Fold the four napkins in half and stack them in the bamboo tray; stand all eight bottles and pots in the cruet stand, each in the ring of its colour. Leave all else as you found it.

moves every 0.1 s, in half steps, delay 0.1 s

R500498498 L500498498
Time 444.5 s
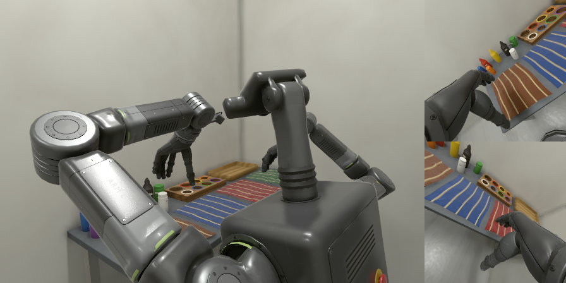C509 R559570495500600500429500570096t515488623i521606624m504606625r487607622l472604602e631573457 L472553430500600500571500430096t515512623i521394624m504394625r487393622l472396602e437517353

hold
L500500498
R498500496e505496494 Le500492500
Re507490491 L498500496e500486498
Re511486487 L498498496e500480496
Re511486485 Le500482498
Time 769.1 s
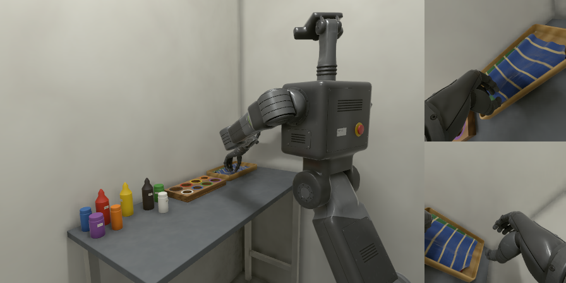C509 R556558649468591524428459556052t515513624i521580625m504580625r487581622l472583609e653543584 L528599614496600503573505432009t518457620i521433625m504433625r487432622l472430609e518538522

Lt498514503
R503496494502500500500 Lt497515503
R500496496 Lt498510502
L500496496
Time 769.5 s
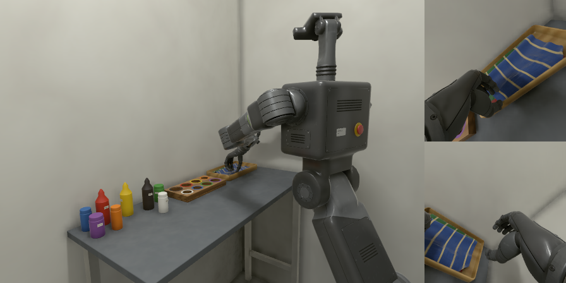C509 R556558649467591525428459556052t515513624i521580625m504580625r487581622l472583609e654543584 L529598613496600503573505432024t515472624i521433625m504433625r487432622l472430609e517538522

hold
hold
L494498499498500498500i500499500m500499500r500501500l501501500
L490498501t500495499i500501500m500501500r500502500l501502500
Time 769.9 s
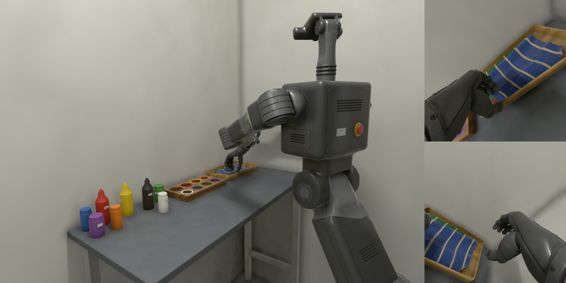C509 R556558649467591525428459556052t515513624i521580625m504580625r487581622l472583609e654543584 L528598613497600503573504432026t515474624i521433625m504432625r487432622l472430609e517538522

L490500503496500496500t500498500
L492502501496500496500t500496499i500501500m500501500r500502500l500502500
L492502501496500496500t501490498i500505499m500502499
L494504501498500496500t500501500i500499500m500499500r500502500l500503500
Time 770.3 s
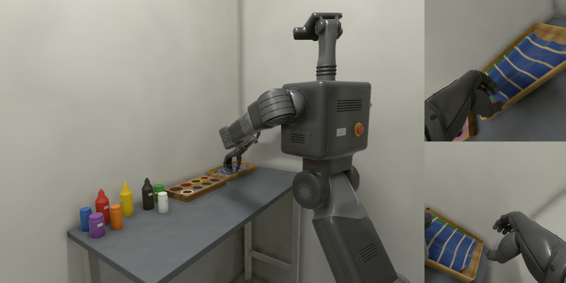C509 R556558649467591525428459556052t515513624i521580625m504580625r487581622l472583609e654543584 L527599614499600500573501432019t515468623i521435625m504434625r487435622l473432609e518537522

L494506501496500496500t500497500i500502500m500501500r500504500l500504500
L494508499t501492498i500504499m500503500r500504500l500504500
L494508499496500498500t500503501i500500501m500501501r500499500l500499500
L496508500498500496500t500501500i500500501m500500501
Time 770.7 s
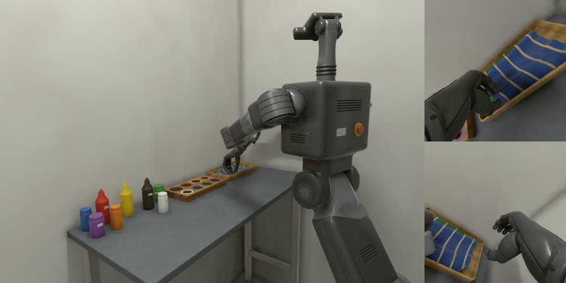C509 R556558649467591525428459556052t515513624i521580625m504580625r487581622l472583609e654543584 L526601615501600498573497432014t516465623i521437625m504435625r487437622l473435609e520537523

L498504500t499508502i500498501m500500501
Ll500499500
L498498498500500500500i500499500m500501500
hold
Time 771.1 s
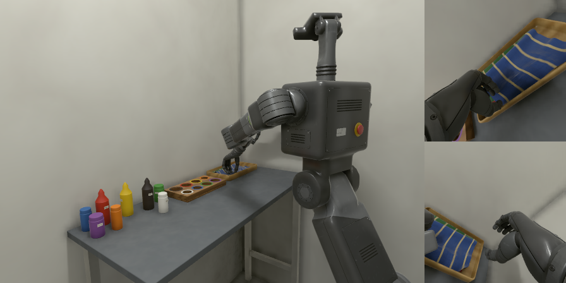C509 R556558649467591525428459556052t515513624i521580625m504580625r487581622l472583609e654543584 L525602615503600498573496432019t515469624i521436625m504436626r487435622l472433609e521537523

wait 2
L500492496
L500486498t500502501
L500478498
L500476498e495482506
